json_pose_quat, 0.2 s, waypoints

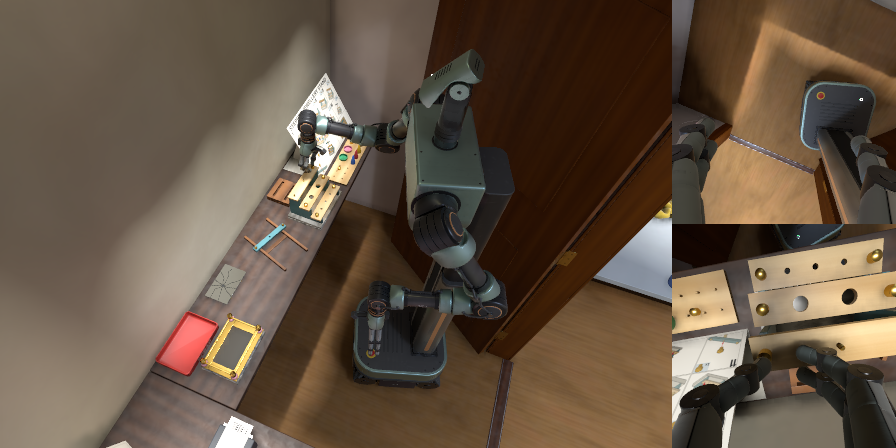R 472 -389 176, 0 0 -100, 43 90 0, 23, tips 0 -21 145, 12 20 147, -12 19 146. L 187 282 73, 0 9 -100, 3 -100 -9, 126, tips 0 75 145, 12 -74 147, -12 -74 147. Base. Camera 292 873 1513, 3 -59 -81, -100 -7 1
{"right": {"position": [0.472, -0.389, 0.176], "rotation": [0.002, -0.219, -0.976, -0.001], "gripper": 0.023, "thumb": [0.000, -0.021, 0.145], "index": [0.012, 0.020, 0.147], "middle": [-0.012, 0.019, 0.146]}, "left": {"position": [0.187, 0.282, 0.073], "rotation": [0.046, -0.999, -0.013, 0.000], "gripper": 0.126, "thumb": [0.000, 0.075, 0.145], "index": [0.012, -0.074, 0.147], "middle": [-0.012, -0.074, 0.147]}, "base": [0.000, 0.000, 0.000]}

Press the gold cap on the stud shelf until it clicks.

{"right": {"position": [0.472, -0.389, 0.175], "middle": [-0.012, 0.020, 0.146]}}
